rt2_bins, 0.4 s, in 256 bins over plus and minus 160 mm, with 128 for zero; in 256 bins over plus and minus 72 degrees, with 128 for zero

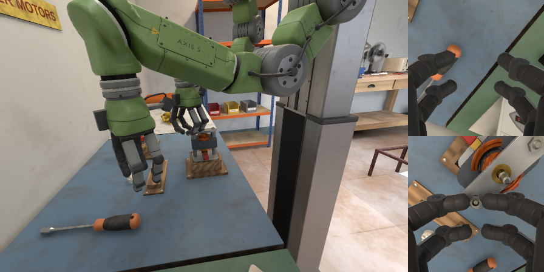R 308 27 961, 0 0 -100, -72 69 0, 10, tips 18 -13 131, 18 13 131, -18 13 131, -18 -13 131. L 412 274 981, 0 -1 -100, -54 84 0, 45, tips 18 30 146, 18 -31 147, -18 -30 146, -18 30 147. Base. Camera 311 593 1174, -8 -93 -37, -99 11 -6

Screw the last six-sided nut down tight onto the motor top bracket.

0 126 130 129 128 128 146 255 128 133 123 128 119 121 128 119 121 128 137 121 128 128 128 128 128 128 165 128 128 128 128 128 128 128 128 128 128 128 128 128 128 128
